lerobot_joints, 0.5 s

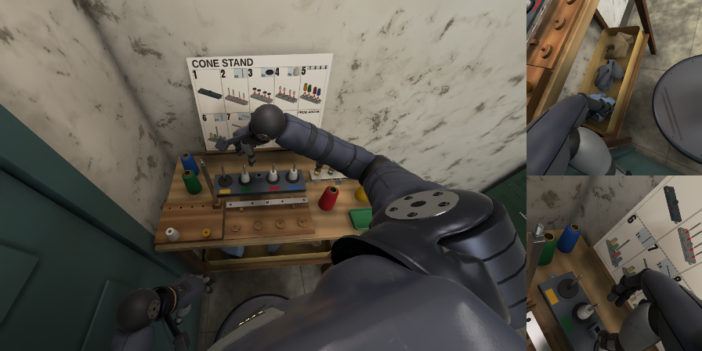R joints 35 45 -34 125 33 -95 47, 501 -226 208, 0 -3 -100, 100 -2 0, 41, tips 15 19 124, 24 75 126, 7 75 125, -10 41 64, -22 40 56. L joints -15 14 -25 123 20 -88 -38, 267 97 -22, -13 25 -96, -34 90 28, 96, tips 15 12 123, 21 -106 124, 4 -106 125, -13 -107 122, -28 -104 102. Torso joints 737. Base. Head -33 52. Camera 113 -41 661, 52 -33 -79, -54 -84 0
{"right_j1.pos": 34.7, "right_j2.pos": 45.2, "right_j3.pos": -33.6, "right_j4.pos": 125.4, "right_j5.pos": 33.1, "right_j6.pos": -94.9, "right_j7.pos": 46.9, "right_grip.pos": 43, "right_thumb_x.pos": 14.7, "right_thumb_y.pos": 18.5, "right_thumb_z.pos": 124.3, "right_index_x.pos": 24.1, "right_index_y.pos": 74.9, "right_index_z.pos": 125.5, "right_middle_x.pos": 6.6, "right_middle_y.pos": 75.1, "right_middle_z.pos": 125.4, "right_ring_x.pos": -9.7, "right_ring_y.pos": 40.9, "right_ring_z.pos": 64.1, "right_little_x.pos": -21.8, "right_little_y.pos": 39.7, "right_little_z.pos": 56.4, "left_j1.pos": -15.2, "left_j2.pos": 13.9, "left_j3.pos": -25.2, "left_j4.pos": 123.2, "left_j5.pos": 20.1, "left_j6.pos": -88.2, "left_j7.pos": -37.8, "left_grip.pos": 100, "left_thumb_x.pos": 15.0, "left_thumb_y.pos": 12.0, "left_thumb_z.pos": 123.1, "left_index_x.pos": 21.1, "left_index_y.pos": -105.7, "left_index_z.pos": 124.2, "left_middle_x.pos": 4.0, "left_middle_y.pos": -106.2, "left_middle_z.pos": 125.3, "left_ring_x.pos": -12.5, "left_ring_y.pos": -106.9, "left_ring_z.pos": 121.5, "left_little_x.pos": -28.1, "left_little_y.pos": -104.4, "left_little_z.pos": 102.2, "t1.pos": 736.8, "forward.pos": 0.0, "left.pos": 0.0, "turn_left.pos": 0.0, "pan.pos": -32.6, "tilt.pos": 52.1}

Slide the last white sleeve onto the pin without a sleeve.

{"right_j1.pos": 35.8, "right_j2.pos": 40.6, "right_j3.pos": -42.1, "right_j4.pos": 138.2, "right_j5.pos": 33.0, "right_j6.pos": -99.7, "right_j7.pos": 41.5, "right_grip.pos": 43, "right_thumb_x.pos": 14.8, "right_thumb_y.pos": 18.4, "right_thumb_z.pos": 124.3, "right_index_x.pos": 24.1, "right_index_y.pos": 74.9, "right_index_z.pos": 125.5, "right_middle_x.pos": 6.5, "right_middle_y.pos": 75.2, "right_middle_z.pos": 125.4, "right_ring_x.pos": -9.7, "right_ring_y.pos": 39.9, "right_ring_z.pos": 66.0, "right_little_x.pos": -21.8, "right_little_y.pos": 39.7, "right_little_z.pos": 58.7, "left_j1.pos": -15.2, "left_j2.pos": 13.9, "left_j3.pos": -25.1, "left_j4.pos": 123.2, "left_j5.pos": 20.2, "left_j6.pos": -88.2, "left_j7.pos": -37.8, "left_grip.pos": 100, "left_thumb_x.pos": 15.0, "left_thumb_y.pos": 11.9, "left_thumb_z.pos": 123.1, "left_index_x.pos": 21.1, "left_index_y.pos": -105.6, "left_index_z.pos": 124.2, "left_middle_x.pos": 3.9, "left_middle_y.pos": -106.2, "left_middle_z.pos": 125.3, "left_ring_x.pos": -12.6, "left_ring_y.pos": -106.9, "left_ring_z.pos": 121.5, "left_little_x.pos": -28.2, "left_little_y.pos": -104.4, "left_little_z.pos": 102.2, "t1.pos": 736.7, "forward.pos": 0.0, "left.pos": 0.0, "turn_left.pos": 0.0, "pan.pos": -32.4, "tilt.pos": 52.1}
